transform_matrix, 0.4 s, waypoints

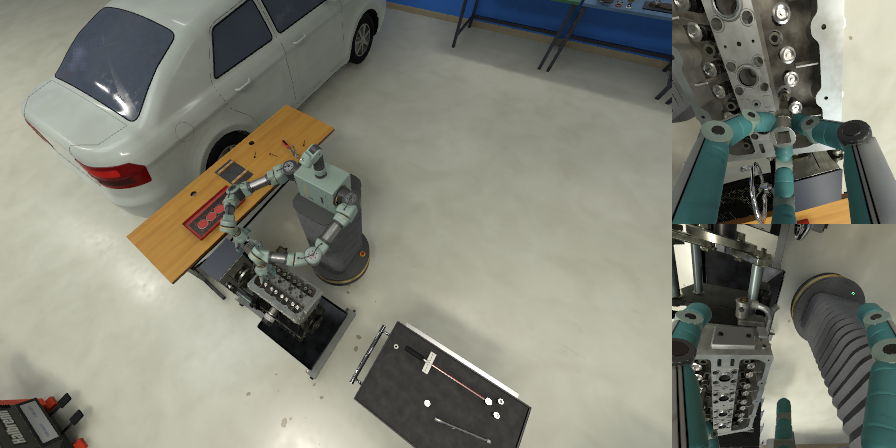R 508 -235 1031, -12 8 -99, -96 24 14, 142, tips 0 -81 147, 70 41 147, -70 40 147. L 610 -9 1004, 17 3 -99, 92 35 17, 16, tips 0 16 145, 15 -9 145, -13 -7 145. Base. Camera 743 726 2515, -36 -34 -87, -57 82 -9
right matrix: -0.250 -0.960 -0.125 0.508 -0.967 0.242 0.082 -0.235 -0.048 0.141 -0.989 1.031; gripper: 0.142; thumb: 0.000 -0.081 0.147; index: 0.070 0.041 0.147; middle: -0.070 0.040 0.147
left matrix: -0.350 0.922 0.167 0.610 0.936 0.350 0.027 -0.009 -0.033 0.166 -0.986 1.004; gripper: 0.016; thumb: 0.000 0.016 0.145; index: 0.015 -0.009 0.145; middle: -0.013 -0.007 0.145
base: 0.000 0.000 0.000

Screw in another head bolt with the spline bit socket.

right matrix: -0.250 -0.960 -0.124 0.508 -0.967 0.242 0.082 -0.235 -0.049 0.141 -0.989 1.031; middle: -0.071 0.041 0.147
left matrix: -0.229 0.958 0.170 0.611 0.973 0.229 0.021 -0.009 -0.019 0.170 -0.985 1.000; gripper: 0.001; thumb: 0.000 -0.007 0.132; index: -0.014 0.009 0.123; middle: 0.014 0.006 0.126
